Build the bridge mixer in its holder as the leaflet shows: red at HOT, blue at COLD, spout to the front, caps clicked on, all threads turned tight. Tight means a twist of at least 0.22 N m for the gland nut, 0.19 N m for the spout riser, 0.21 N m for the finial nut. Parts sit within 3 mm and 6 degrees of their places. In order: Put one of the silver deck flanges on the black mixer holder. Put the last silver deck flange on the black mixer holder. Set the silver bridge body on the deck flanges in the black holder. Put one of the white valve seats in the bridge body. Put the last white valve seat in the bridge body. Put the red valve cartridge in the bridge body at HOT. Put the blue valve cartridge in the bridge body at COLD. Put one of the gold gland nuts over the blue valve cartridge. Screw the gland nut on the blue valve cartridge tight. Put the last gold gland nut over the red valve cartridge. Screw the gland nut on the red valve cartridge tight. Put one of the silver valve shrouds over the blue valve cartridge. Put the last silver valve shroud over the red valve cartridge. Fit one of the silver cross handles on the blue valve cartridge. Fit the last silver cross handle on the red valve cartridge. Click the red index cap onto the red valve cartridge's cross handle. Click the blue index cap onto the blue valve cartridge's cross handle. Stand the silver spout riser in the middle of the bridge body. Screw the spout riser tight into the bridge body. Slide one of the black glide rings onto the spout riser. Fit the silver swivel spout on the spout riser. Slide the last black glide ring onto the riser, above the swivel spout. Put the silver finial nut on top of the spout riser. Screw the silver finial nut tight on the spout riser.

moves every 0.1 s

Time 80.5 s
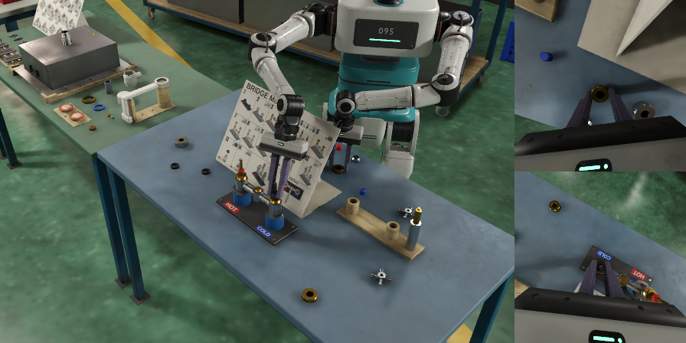C537 R511762563484593468411500545018e503690657 L568792634500600500404500528040e642712630

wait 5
L500500499
hold
L499500499
hold
hold
R500502500500500500514
R500499500 L500498500
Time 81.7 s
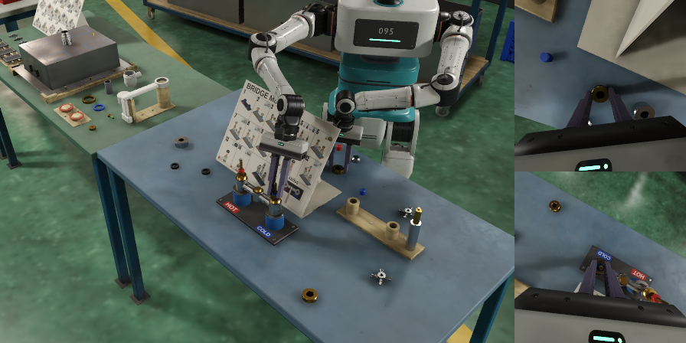C537 R511762563484593468411500545018e503690657 L568792634500600500404500528040e642712630

R500489500 L500487500
R500477500 L500473500
R500467501e500483500 L500457500
R501465503501500500500e501480501 L501445499
